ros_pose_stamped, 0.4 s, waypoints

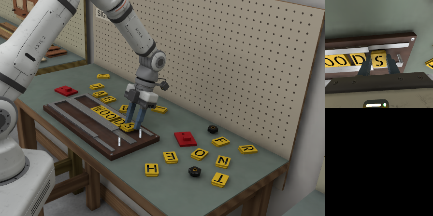R 397 -301 44, -25 23 -94, -67 -74 0, 37. Base. Camera -721 -470 651, 90 6 -43, 9 -99 6
pose: {position: {x: 0.3975, y: -0.3014, z: 0.0443}, orientation: {x: -0.920, y: 0.352, z: 0.159, w: 0.063}}
gripper: {position: 0.0368}
base: {forward: 0.0000, left: 0.0000, turn_left: 0.000}

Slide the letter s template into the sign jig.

pose: {position: {x: 0.3984, y: -0.3001, z: 0.0441}, orientation: {x: -0.920, y: 0.352, z: 0.159, w: 0.063}}
gripper: {position: 0.0304}
base: {forward: 0.0003, left: 0.0000, turn_left: 0.000}
